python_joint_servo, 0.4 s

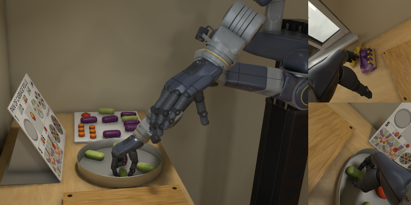R joints 14 39 -62 89 2 -90 62, 534 -53 26, 0 0 -100, 97 -25 0, 16, tips 15 25 124, 15 67 125, 6 45 63, -10 43 56, -22 42 50. L joints -7 105 62 66 -60 -101 -51, 580 380 386, 0 0 -100, -100 0 0, 96, tips 15 12 123, 21 -106 124, 4 -106 125, -13 -107 122, -28 -104 102. Torso joints 551. Base. Camera 945 1009 675, -41 -85 -32, -91 42 5
right.servo_j([0.245, 0.688, -1.074, 1.546, 0.031, -1.566, 1.077])
right.gripper.move(0.016)
right.move_thumb(0.015, 0.025, 0.124)
right.move_index(0.015, 0.067, 0.125)
right.move_middle(0.006, 0.045, 0.063)
right.move_ring(-0.010, 0.043, 0.056)
right.move_little(-0.022, 0.042, 0.050)
left.servo_j([-0.125, 1.831, 1.075, 1.157, -1.047, -1.764, -0.893])
left.gripper.move(0.096)
left.move_thumb(0.015, 0.012, 0.123)
left.move_index(0.021, -0.106, 0.124)
left.move_middle(0.004, -0.106, 0.125)
left.move_ring(-0.013, -0.107, 0.122)
left.move_little(-0.028, -0.104, 0.102)
torso.move(0.551)
base.move(0.000, 0.000, 0.000)

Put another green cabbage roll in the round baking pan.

right.servo_j([0.239, 0.746, -1.018, 1.620, 0.073, -1.683, 1.045])
right.gripper.move(0.025)
right.move_thumb(0.015, 0.018, 0.124)
right.move_index(0.015, 0.074, 0.125)
right.move_middle(0.006, 0.043, 0.071)
right.move_ring(-0.010, 0.041, 0.061)
right.move_little(-0.021, 0.040, 0.054)
